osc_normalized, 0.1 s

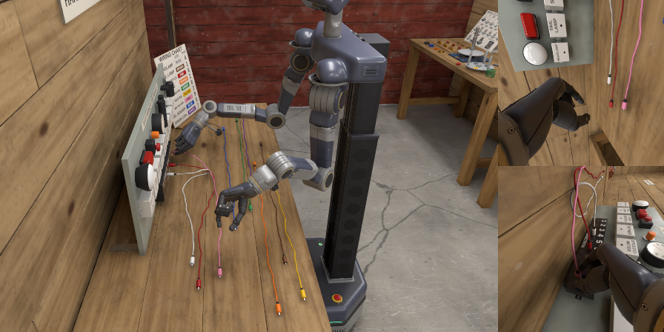R 629 -142 874, 76 1 -64, -2 100 0, 3, tips 15 33 124, 16 59 126, 7 44 75, -10 40 66, -21 39 60. L 420 491 973, 33 69 -65, -90 43 0, 13, tips 15 -27 124, 15 -66 125, 6 -44 74, -10 -40 66, -21 -39 60. Base. Camera 408 1407 1733, -5 -85 -52, -100 6 0

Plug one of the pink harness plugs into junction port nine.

[0.000, 0.000, 0.000, 0.000, 0.000, 0.000, 0.99, 0.005, 0.061, -0.023, 0.007, -0.058, -0.019, 0.000, 0.000, -0.019, 0.000, 0.002, -0.010, -0.004, -0.003, -0.010, 0.000, 0.000, 0.000, 0.000, 0.000, 0.000, 0.74, 0.000, 0.000, 0.000, 0.000, 0.000, 0.000, 0.000, 0.000, 0.000, 0.000, 0.000, 0.000, 0.000, 0.000, 0.000, 0.000, 0.000, 0.000]
